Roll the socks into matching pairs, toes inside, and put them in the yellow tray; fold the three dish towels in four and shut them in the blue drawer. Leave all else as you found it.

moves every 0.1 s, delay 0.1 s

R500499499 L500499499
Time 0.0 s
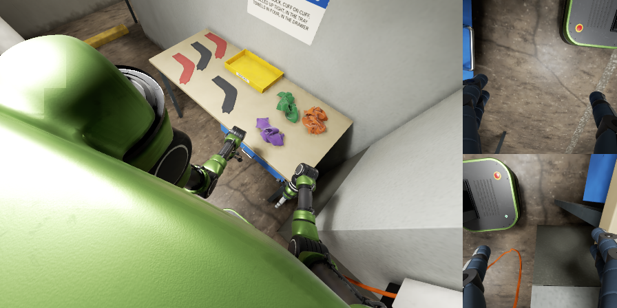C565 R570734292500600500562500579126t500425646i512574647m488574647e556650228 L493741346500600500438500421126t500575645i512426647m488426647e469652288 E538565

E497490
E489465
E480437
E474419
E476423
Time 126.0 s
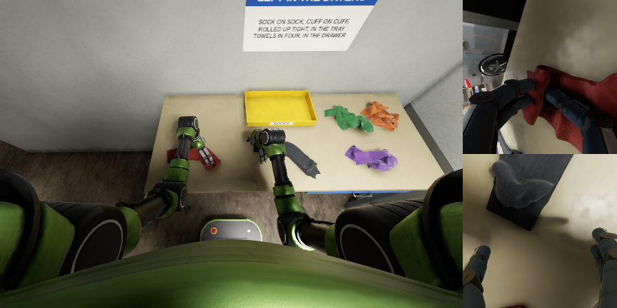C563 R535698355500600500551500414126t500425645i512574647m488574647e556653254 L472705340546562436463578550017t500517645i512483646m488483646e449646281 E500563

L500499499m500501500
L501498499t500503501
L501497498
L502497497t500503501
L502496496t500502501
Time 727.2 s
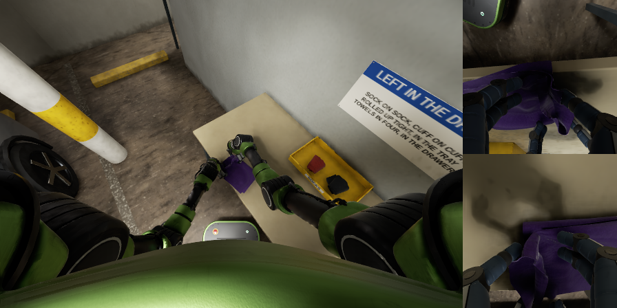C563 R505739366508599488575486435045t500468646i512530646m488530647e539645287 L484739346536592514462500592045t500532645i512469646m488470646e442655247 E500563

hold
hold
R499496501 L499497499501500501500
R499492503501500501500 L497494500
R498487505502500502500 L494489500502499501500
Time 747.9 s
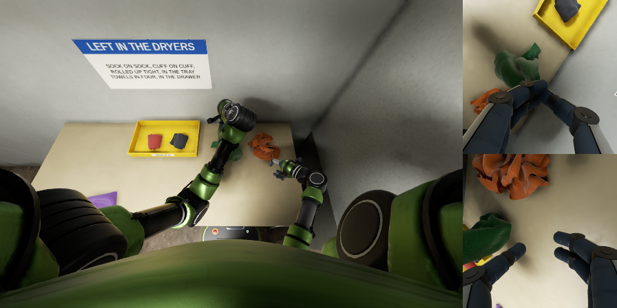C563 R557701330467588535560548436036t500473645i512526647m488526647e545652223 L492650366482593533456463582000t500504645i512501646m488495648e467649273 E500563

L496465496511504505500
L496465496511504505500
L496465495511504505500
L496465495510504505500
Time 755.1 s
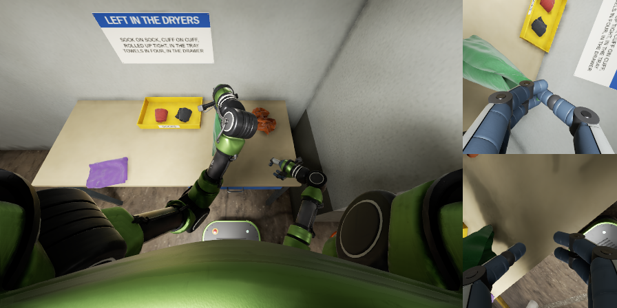C563 R554702332467588535560548436036t500473645i512526647m488526647e543653225 L487620366476573563474432569000t500504645i512501646m488495648e465651271 E500563

hold
hold
hold
hold
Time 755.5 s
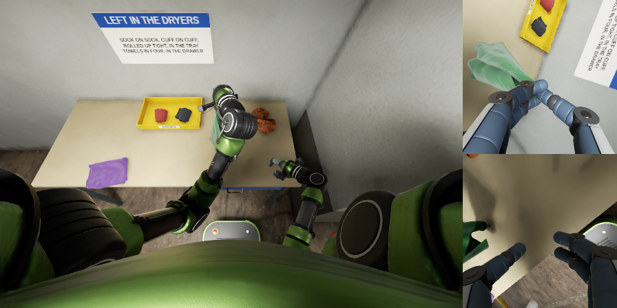C563 R560698329467588535560548436036t500473645i512526647m488526647e548648223 L493615363476573564475432569000t500504645i512501646m488495648e470647269 E500563

hold
hold
hold
hold
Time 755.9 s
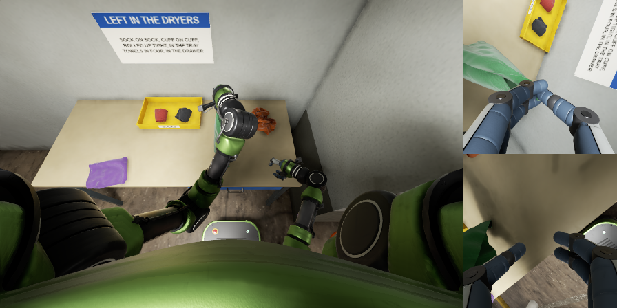C563 R560698330467588535560548436036t500473645i512526647m488526647e548649223 L493615364476573564475432569000t500504645i512501646m488495648e470647269 E500563

hold
L499499498
L497499500
L494499501
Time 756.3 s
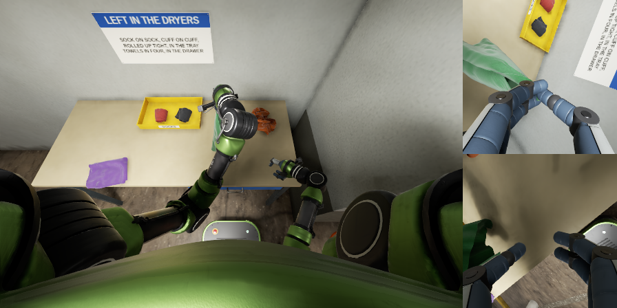C563 R560698330467588535560548436036t500473645i512526647m488526647e548649223 L493615364476573564475432569000t500504645i512501646m488495648e470647269 E500563

L488498502501499500500
L483497502
L478496503502498501500
L475496504502498501500
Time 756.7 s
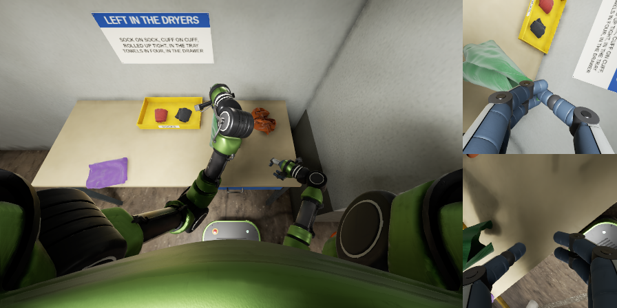C563 R560698330467588535560548436036t500473645i512526647m488526647e548649223 L489615365476573564474432568000t500504645i512501646m488495648e469647269 E500563

L472496505502498501500
L471496505502498501500
L471496506503498501500
L472495505503498501500
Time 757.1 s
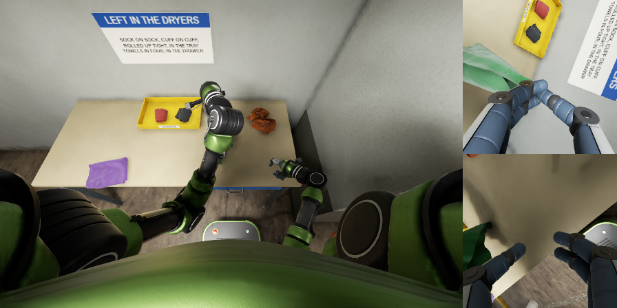C563 R560698330467588535560548436036t500473645i512526647m488526647e548649223 L481614367474571565474430566000t500504645i512501646m488495648e467647269 E500563

L472495505503498501500
L471495505502498501500
L471496505502498501500
L471496505502497501500
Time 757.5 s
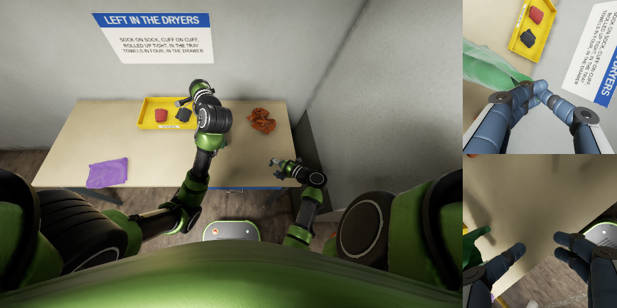C563 R560698330467588535560548436036t500473645i512526647m488526647e548649223 L472612369472570566473428564000t500504645i512501646m488495648e464648269 E500563

L471495505503497501500
L472495505
L473495505503498501500
L474496505502498501500
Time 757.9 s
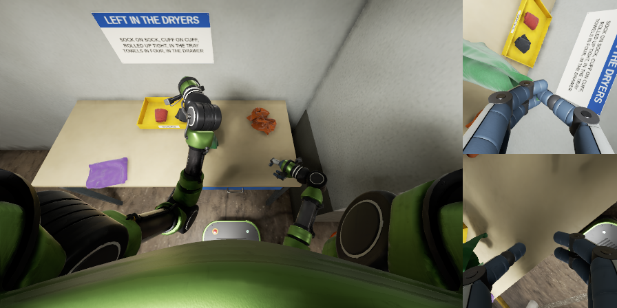C563 R560698330467588535560548436036t500473645i512526647m488526647e548649223 L464611371469568567472426562000t500504645i512501646m488495648e461648268 E500563

L477496504502498501500
L480497503
L485497502
hold
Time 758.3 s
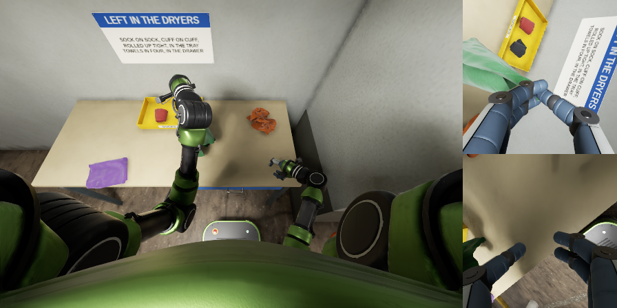C563 R554702330467588535560548436036t500473645i512526647m488526647e543653224 L451614373467566567471425560000t500504645i512501646m488495648e454653269 E500563

hold
hold
hold
hold
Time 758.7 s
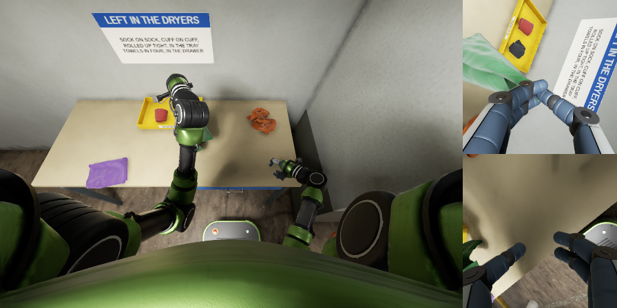C563 R554702330467588535560548436036t500473645i512526647m488526647e543653224 L449614373467566567471425559000t500504645i512501646m488495648e453653269 E500563

hold
hold
hold
hold
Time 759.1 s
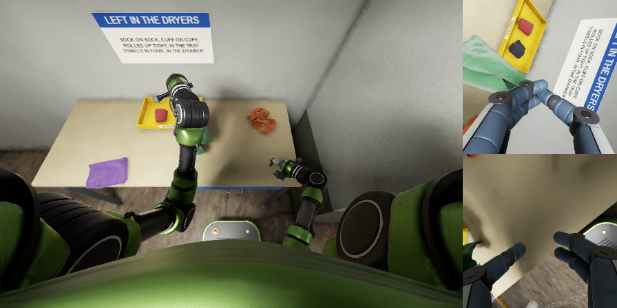C563 R560698330467588535560548436036t500473645i512526647m488526647e548649223 L455610373467566568471425560000t500504645i512501646m488495648e458649269 E500563

hold
hold
hold
hold
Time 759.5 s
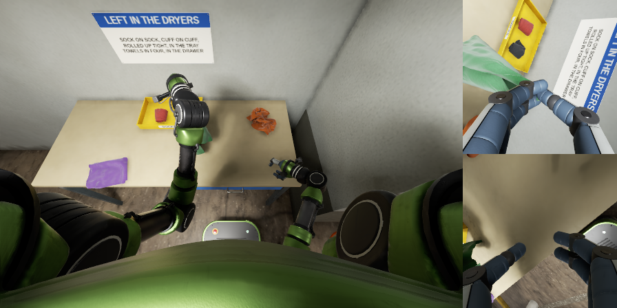C563 R560698330467588535560548436036t500473645i512526647m488526647e548649223 L455610373467566568471425560000t500504645i512501646m488495648e458649269 E500563

hold
hold
hold
hold
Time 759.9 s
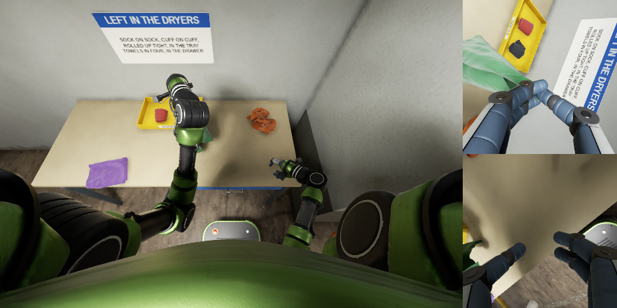C563 R560698330467588535560548436036t500473645i512526647m488526647e548649223 L455610373467566568471425560000t500504645i512501646m488495648e458649269 E500563

hold
hold
hold
hold
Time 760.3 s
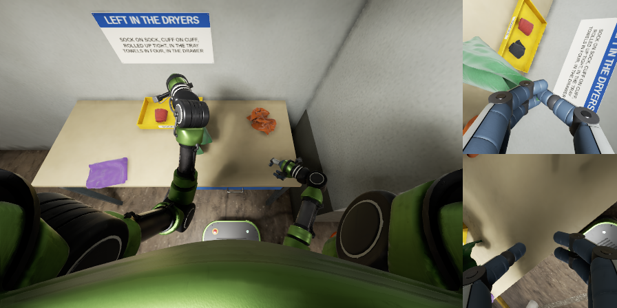C563 R560698330467588535560548436036t500473645i512526647m488526647e548649223 L455610373467566568471425560000t500504645i512501646m488495648e458649269 E500563

hold
hold
hold
hold
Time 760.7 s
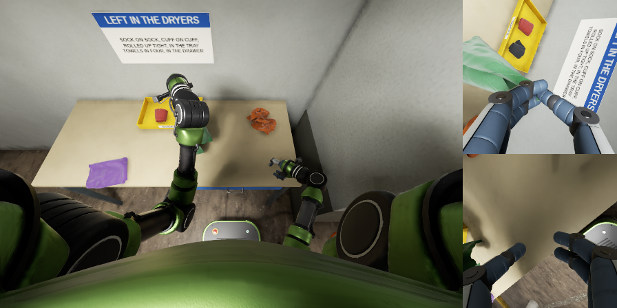C563 R560698330467588535560548436036t500473645i512526647m488526647e548649223 L455610373467566568471425560000t500504645i512501646m488495648e458649269 E500563

hold
hold
hold
hold
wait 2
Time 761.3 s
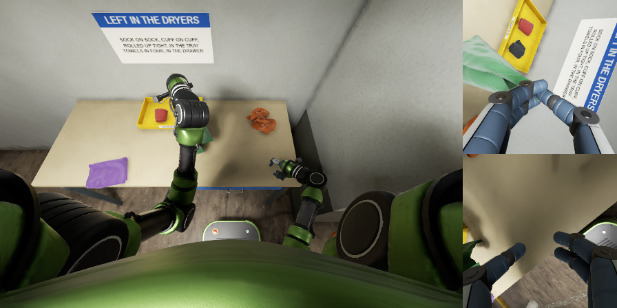C563 R560698330467588535560548436036t500473645i512526647m488526647e548649223 L455610373467566568471425560000t500504645i512501646m488495648e458649269 E500563

hold
hold
hold
hold
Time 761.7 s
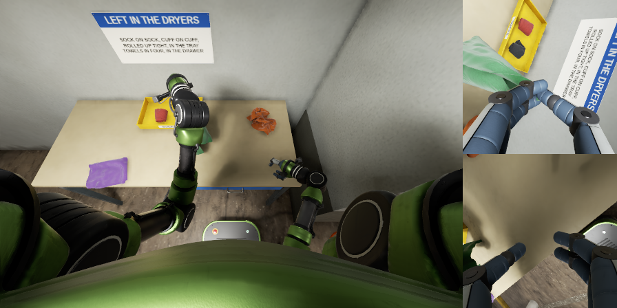C563 R560698330467588535560548436036t500473645i512526647m488526647e548649223 L455610373467566568471425560000t500504645i512501646m488495648e458649269 E500563

R498499502502498498500t500496500i500504500m500504500 L502500501500500499500
R495499505504497496500t500493500i500507500m500507500 L505500504500501497500
R492499508507494493500 L509501508500501495500
R489499511510492491500 L513501511499502492500
R487498513512490489500 L516501513499503491500
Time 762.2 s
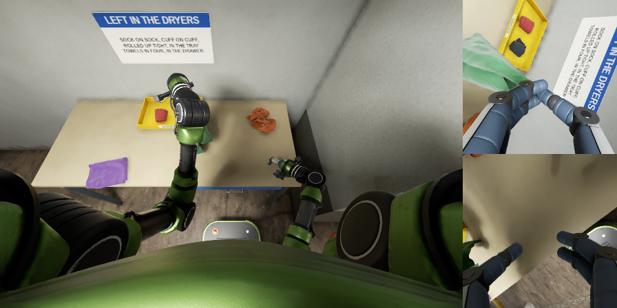C563 R553702332469588537563548439046t500468645i512531647m488531647e544653224 L450614374469567567470426560000t500504645i512501646m488495648e453653270 E500563

R485497515514489488500 L518501514498503490500
R484496515515488487500 L519501515498503489500
R483495515515488487500 L520500515497503489500
R482495515515488487500 L520499514497503489500
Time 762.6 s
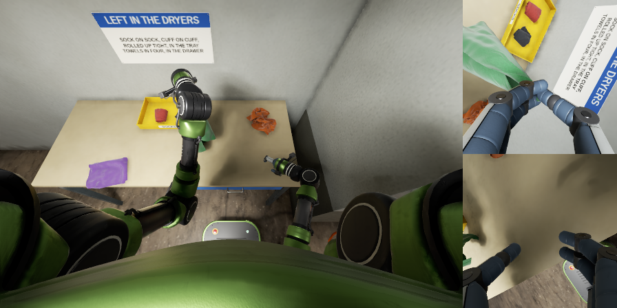C563 R555697336475586545575547453049t500466645i512533647m488533647e551649222 L462611379478571567464430562000t500504645i512501646m488495648e461647275 E500563

R481494515516488488500 L520499514497503489500
R480493514516488488500 L520498513498503489500
R479493513516488488500 L520498513497503489500
R478492512516488488500 L520497512497503489500
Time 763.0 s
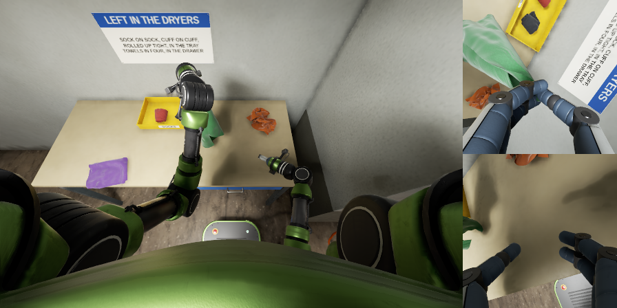C563 R550696341480580556586542471049t500466645i512533647m488533647e554649221 L468611384488575565458437565000t500504645i512501646m488496648e463644281 E500563

R477491511516488488500 L520496512497503489500
R476490511516488489500 L520495512497503489500
R475490510516488489500 L521495511497503489500
R474489509517489489500 L521494510497503489500
